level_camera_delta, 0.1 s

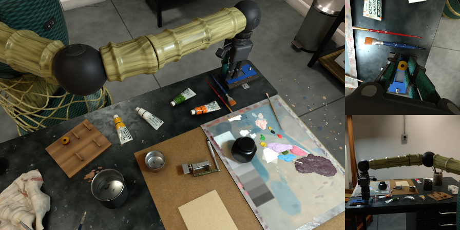R 214 679 649, -1 100 0, -31 -1 95, 22. Base. Camera 1430, 1 83 56, 100 -1 0

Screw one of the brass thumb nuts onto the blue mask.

R500502500500500500491 B500500500
